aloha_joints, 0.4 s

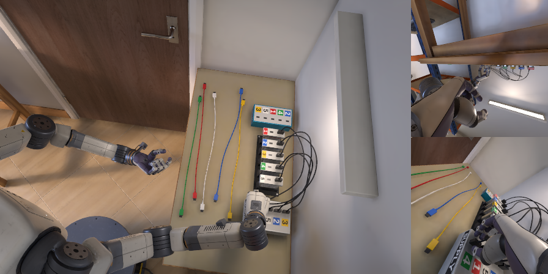R joints 29 16 51 90 26 -98 -71, 509 -553 884, 16 -13 -98, 92 39 9, 20, tips 15 30 124, 24 65 125, 6 65 125, -10 40 63, -21 39 58. L joints 50 3 -107 54 47 61 -130, 509 -184 887, 43 -48 76, 34 87 36, 10, tips 15 -29 124, 15 -64 126, 6 -44 74, -10 -41 67, -21 -39 59. Torso joints 703. Base. Camera 207 -479 2000, 37 17 -91, 50 -86 4
[0.874, 0.056, -1.873, 0.937, 0.821, 1.070, -2.264, 0.10, 0.015, -0.029, 0.124, 0.015, -0.064, 0.126, 0.006, -0.044, 0.074, -0.010, -0.041, 0.067, -0.021, -0.039, 0.059, 0.506, 0.283, 0.894, 1.566, 0.451, -1.719, -1.245, 0.21, 0.015, 0.030, 0.124, 0.024, 0.065, 0.125, 0.006, 0.065, 0.125, -0.010, 0.040, 0.063, -0.021, 0.039, 0.058, 0.703, 0.000, 0.000, 0.000]

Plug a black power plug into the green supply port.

[0.874, 0.056, -1.873, 0.936, 0.821, 1.072, -2.264, 0.10, 0.015, -0.029, 0.124, 0.015, -0.064, 0.125, 0.006, -0.044, 0.074, -0.010, -0.041, 0.067, -0.021, -0.039, 0.059, 0.491, 0.261, 0.894, 1.612, 0.453, -1.725, -1.238, 0.22, 0.015, 0.029, 0.124, 0.024, 0.065, 0.125, 0.006, 0.065, 0.125, -0.010, 0.040, 0.069, -0.021, 0.039, 0.059, 0.703, 0.000, 0.000, 0.000]
